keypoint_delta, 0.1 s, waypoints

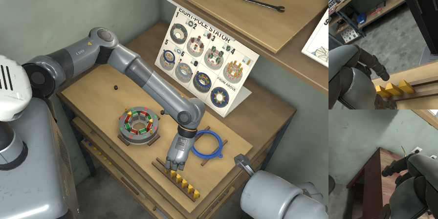R 252 705 240, 0 100 0, 95 0 31, 71, tips 17 -13 122, 29 105 124, 6 44 75, -13 40 67. L 31 1104 545, 0 100 -1, 38 1 92, 21, tips 17 -20 123, 26 -72 125, 6 -44 75, -13 -40 66. Base. Camera 1200, 0 82 57, 100 1 0

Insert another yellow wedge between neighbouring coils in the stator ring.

R500500499t500500500i500501500m500500500r500500500 L484506498497500493503500507t500495500i500506500m500500499r500500499 B500500500
